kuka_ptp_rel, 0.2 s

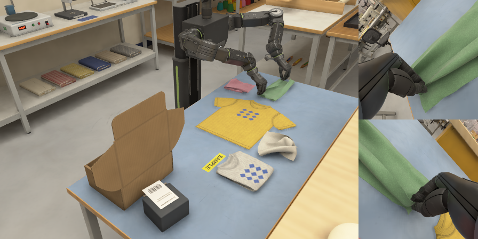R joints 103 37 -119 118 48 -63 95, 507 -103 23, 0 0 -100, 100 3 0, 0, tips 11 37 103, 21 39 105, 3 43 106, -11 38 102, -23 40 92. L joints 99 42 -114 113 49 -60 82, 536 129 23, 1 0 -100, -100 8 -1, 0, tips 13 -32 106, 14 -43 105, 4 -42 106, -11 -38 102, -23 -40 91. Torso joints 613. Base. Camera 1201 -1581 882, -56 63 -55, 76 65 -4

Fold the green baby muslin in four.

R: PTP_REL {A1 -0.41, A2 0.57, A3 -0.34, A4 1.75, A5 -3.53, A6 -0.81, A7 1.81}
L: PTP_REL {A1 0.07, A2 0.20, A3 0.03, A4 0.57, A5 -0.13, A6 -0.31, A7 0.25}
